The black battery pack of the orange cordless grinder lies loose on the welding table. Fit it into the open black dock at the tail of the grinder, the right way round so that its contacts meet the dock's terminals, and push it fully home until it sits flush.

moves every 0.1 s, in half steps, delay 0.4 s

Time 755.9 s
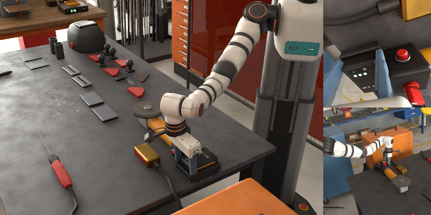C530 R510689486510599506449500586072e551632533

hold
hold
hold
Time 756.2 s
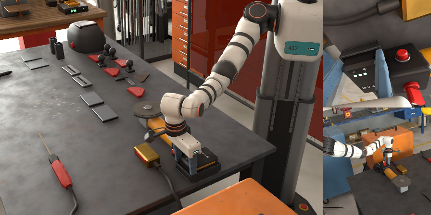C530 R510689486510599506449500586072e551632533

hold
R503488503
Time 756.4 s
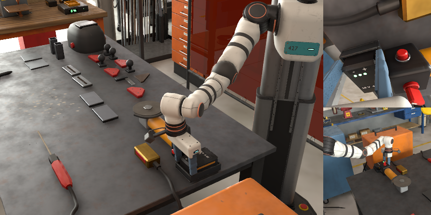C530 R510689486510599506449500586072e551632534

hold
hold
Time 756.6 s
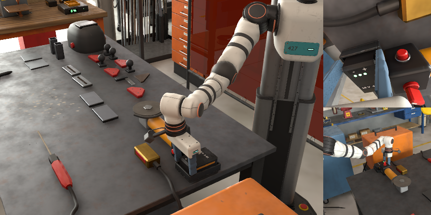C530 R510689486510599506449500586072e551632534

R505494504501498498507
R505498504501498498510
R505498504501500498509
R505498504
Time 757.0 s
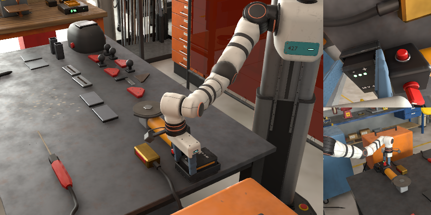C530 R510688486509599506449500586072e551632534

R501482504
R495462503500498500504
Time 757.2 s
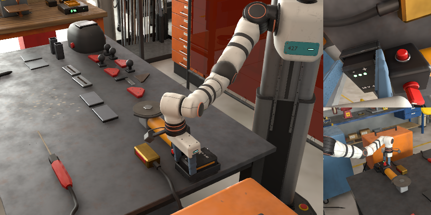C530 R510688486510599507449499586077e550631533

R488450497497498503500
R480442490496500505512
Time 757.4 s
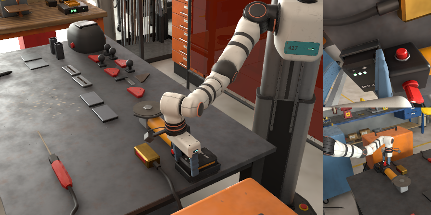C530 R510688486510599507449500586081e550631533

R468438480495500511500
R460442474492500514503
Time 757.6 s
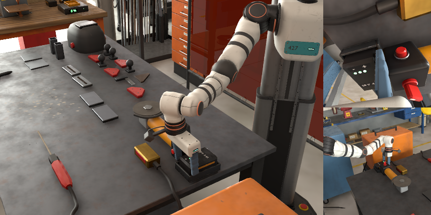C530 R510685486511599507449500586081e550631533

R466454475492500512500
R478468483495500509500
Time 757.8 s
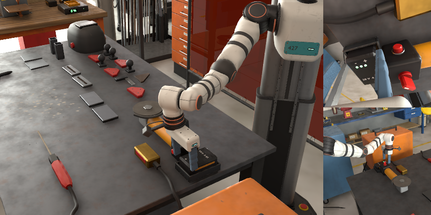C530 R508680485509599505448500586090e549628532

R490484493
hold
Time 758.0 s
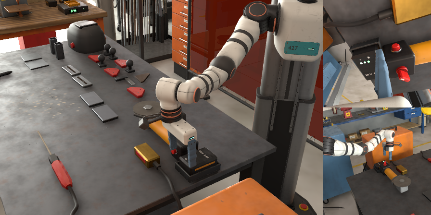C530 R503673483504600503448500586095e548622529

R502498501499500502500
hold
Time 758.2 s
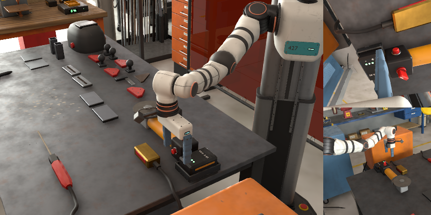C530 R500668480501600500448500586096e547618527

hold
R503498503
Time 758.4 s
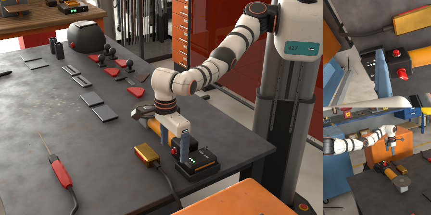C530 R499667479500600500448500586096e547616527

hold
hold
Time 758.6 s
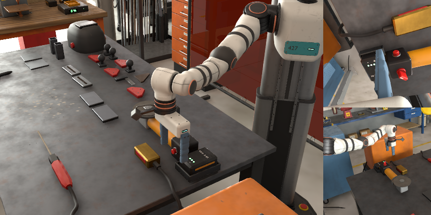C530 R498667479499600500448500586096e547616527

hold
hold
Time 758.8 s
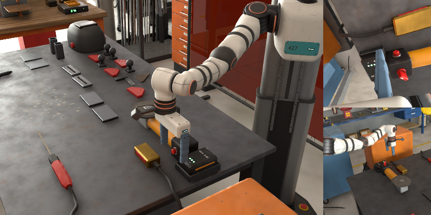C530 R498667479499600500448500586096e548616527

hold
hold
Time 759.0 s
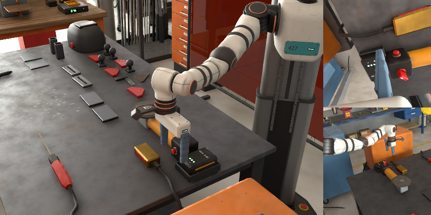C530 R498667479499600500448500586096e547617527

hold
hold
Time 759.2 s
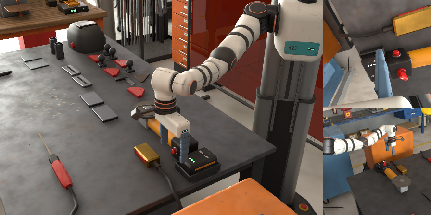C530 R498667479499600500448500586096e547617527

hold
hold
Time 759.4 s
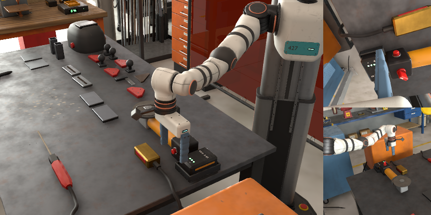C530 R498667479499600500448500586096e547617527

hold
hold
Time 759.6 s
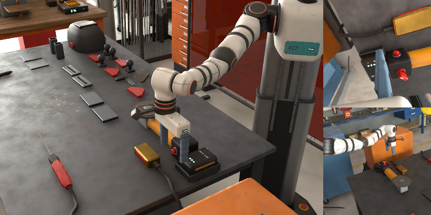C530 R498667479499600500448500586096e547617527

done
